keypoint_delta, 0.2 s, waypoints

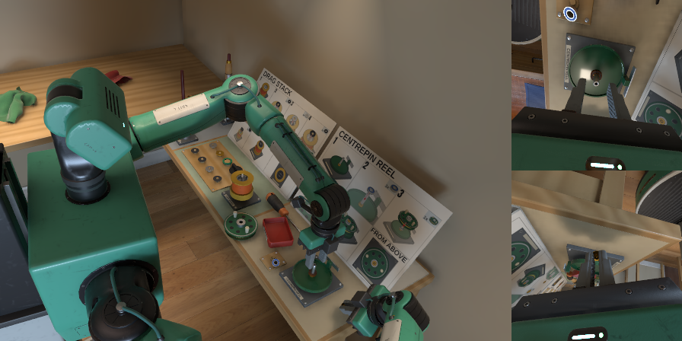R 283 900 589, -33 77 55, -62 27 -74, 8. L 212 860 698, 0 100 0, 85 0 52, 33. Base. Camera 949, 4 63 77, 100 -6 0

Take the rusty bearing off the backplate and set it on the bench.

R500500500495502494505498506 L500503500500499500500499500 B500500500
